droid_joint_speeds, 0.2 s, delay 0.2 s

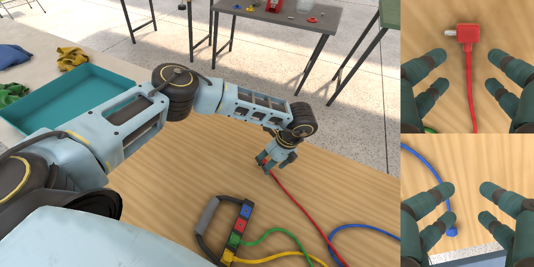R joints 72 68 -70 89 93 -84 31, 516 -360 151, 10 21 -97, 98 -20 5, 24, tips 19 -20 131, 19 20 131, -19 20 131, -19 -21 131. L joints 84 6 -103 71 -92 74 30, 493 -21 45, 0 0 -100, 81 -59 0, 41, tips 18 29 131, 19 -29 131, -19 -29 131, -19 29 131. Torso joints 716. Base. Camera 119 36 589, 53 31 -79, 51 -86 0

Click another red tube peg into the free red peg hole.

[0.00, 0.00, 0.00, 0.00, 0.00, 0.00, 0.00, 0.62, 0.000, -0.023, 0.000, 0.000, 0.023, 0.000, 0.000, 0.022, 0.000, 0.000, -0.022, 0.000, -0.10, -0.07, -0.05, -0.10, -0.05, -0.08, 0.04, 0.73, 0.000, -0.012, 0.000, 0.000, 0.012, 0.000, 0.000, 0.012, 0.000, 0.000, -0.012, 0.000, 0.000, 0.000, 0.000, 0.00]
